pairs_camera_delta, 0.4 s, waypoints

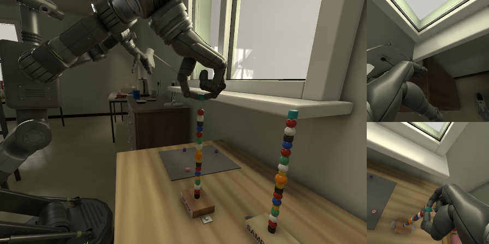R 41 -45 362, -3 92 38, 99 -1 11, 2, tips 18 33 106, 19 58 108, 7 44 66, -10 41 60, -21 40 54. L -247 -301 977, -2 97 25, -74 15 -65, 96, tips 15 12 123, 21 -106 124, 4 -106 125, -13 -107 122, -28 -104 102. Camera 315, 2 -97 -25

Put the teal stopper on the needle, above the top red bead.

R: position x=+0 y=+8 z=+1 grip=-2 thumb thumb_x=+1 thumb_y=+2 thumb_z=-2 index index_x=+1 index_y=-5 index_z=-2 middle middle_x=+0 middle_y=+0 middle_z=+0 ring ring_x=+0 ring_y=+0 ring_z=+0 little little_x=+0 little_y=+0 little_z=+0 | L: position x=+0 y=+0 z=+0 rotation rx=+0.0 ry=+0.0 rz=-0.1
